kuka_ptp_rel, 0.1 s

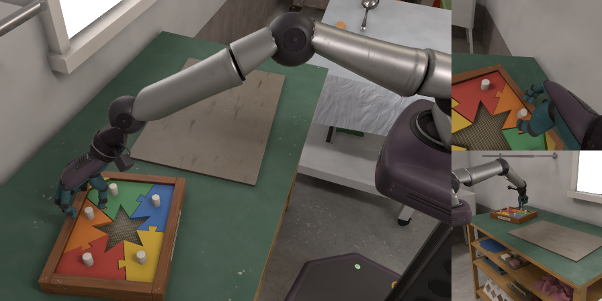R joints -23 80 29 40 -9 30 -24, 652 476 899, -7 9 -99, 60 80 3, 44, tips 15 18 125, 24 76 126, 6 78 125, -10 41 65, -22 40 58. Torso joints 772. Base. Camera 133 796 1610, 36 -63 -69, -84 -53 5

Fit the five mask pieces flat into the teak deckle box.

PTP_REL {A1 0.07, A2 -3.67, A3 -1.34, A4 4.03, A5 -0.35, A6 -0.73, A7 1.64}
GRIP(59.7)
SET_ring({ring_x 0.0, ring_y -0.9, ring_z 0.5})
